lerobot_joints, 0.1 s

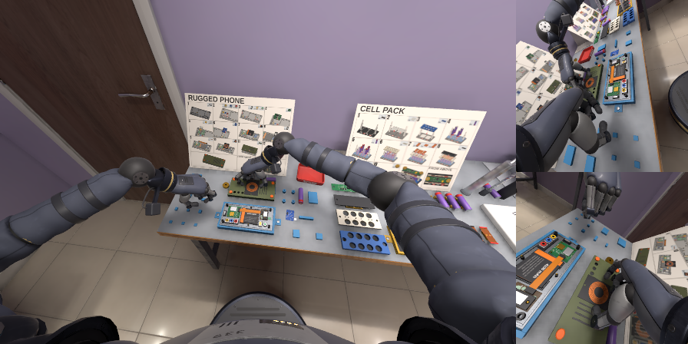R joints 64 17 -78 68 95 -59 -40, 542 26 805, -15 2 -99, 13 99 0, 38, tips 15 11 114, 15 83 114, 6 44 67, -10 41 59, -22 40 53. L joints 38 61 -52 118 79 -57 -23, 435 187 852, 0 0 -100, -39 92 0, 7, tips 17 -31 106, 18 -63 107, 6 -43 74, -10 -40 66, -21 -39 59. Torso joints 672. Base. Head 0 50. Camera 127 1 1379, 65 0 -76, 0 -100 0
{"right_j1.pos": 63.9, "right_j2.pos": 17.5, "right_j3.pos": -77.9, "right_j4.pos": 68.5, "right_j5.pos": 95.5, "right_j6.pos": -59.3, "right_j7.pos": -39.8, "right_grip.pos": 40, "right_thumb_x.pos": 15.0, "right_thumb_y.pos": 10.6, "right_thumb_z.pos": 113.6, "right_index_x.pos": 15.2, "right_index_y.pos": 83.1, "right_index_z.pos": 113.9, "right_middle_x.pos": 6.4, "right_middle_y.pos": 43.9, "right_middle_z.pos": 66.7, "right_ring_x.pos": -10.3, "right_ring_y.pos": 41.3, "right_ring_z.pos": 59.1, "right_little_x.pos": -22.2, "right_little_y.pos": 40.4, "right_little_z.pos": 53.5, "left_j1.pos": 38.0, "left_j2.pos": 61.2, "left_j3.pos": -51.6, "left_j4.pos": 117.7, "left_j5.pos": 79.4, "left_j6.pos": -57.2, "left_j7.pos": -22.7, "left_grip.pos": 7, "left_thumb_x.pos": 17.5, "left_thumb_y.pos": -31.4, "left_thumb_z.pos": 106.0, "left_index_x.pos": 17.8, "left_index_y.pos": -62.7, "left_index_z.pos": 107.3, "left_middle_x.pos": 6.4, "left_middle_y.pos": -43.3, "left_middle_z.pos": 74.1, "left_ring_x.pos": -9.7, "left_ring_y.pos": -40.0, "left_ring_z.pos": 65.7, "left_little_x.pos": -21.5, "left_little_y.pos": -39.0, "left_little_z.pos": 59.4, "t1.pos": 671.6, "forward.pos": 0.0, "left.pos": 0.0, "turn_left.pos": 0.0, "pan.pos": 0.1, "tilt.pos": 49.7}

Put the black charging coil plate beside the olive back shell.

{"right_j1.pos": 63.6, "right_j2.pos": 17.5, "right_j3.pos": -77.8, "right_j4.pos": 68.3, "right_j5.pos": 95.6, "right_j6.pos": -59.2, "right_j7.pos": -40.3, "right_grip.pos": 43, "right_thumb_x.pos": 14.8, "right_thumb_y.pos": 7.8, "right_thumb_z.pos": 114.1, "right_index_x.pos": 15.2, "right_index_y.pos": 82.5, "right_index_z.pos": 113.2, "right_middle_x.pos": 6.4, "right_middle_y.pos": 43.9, "right_middle_z.pos": 66.8, "right_ring_x.pos": -10.3, "right_ring_y.pos": 41.1, "right_ring_z.pos": 58.9, "right_little_x.pos": -22.0, "right_little_y.pos": 40.4, "right_little_z.pos": 53.5, "left_j1.pos": 38.1, "left_j2.pos": 61.1, "left_j3.pos": -51.6, "left_j4.pos": 117.6, "left_j5.pos": 79.4, "left_j6.pos": -57.3, "left_j7.pos": -22.7, "left_grip.pos": 7, "left_thumb_x.pos": 17.5, "left_thumb_y.pos": -31.2, "left_thumb_z.pos": 106.1, "left_index_x.pos": 17.5, "left_index_y.pos": -62.9, "left_index_z.pos": 107.4, "left_middle_x.pos": 6.3, "left_middle_y.pos": -43.4, "left_middle_z.pos": 74.8, "left_ring_x.pos": -9.8, "left_ring_y.pos": -40.1, "left_ring_z.pos": 65.8, "left_little_x.pos": -21.2, "left_little_y.pos": -39.0, "left_little_z.pos": 59.5, "t1.pos": 671.4, "forward.pos": 0.0, "left.pos": 0.0, "turn_left.pos": 0.0, "pan.pos": 0.1, "tilt.pos": 49.6}
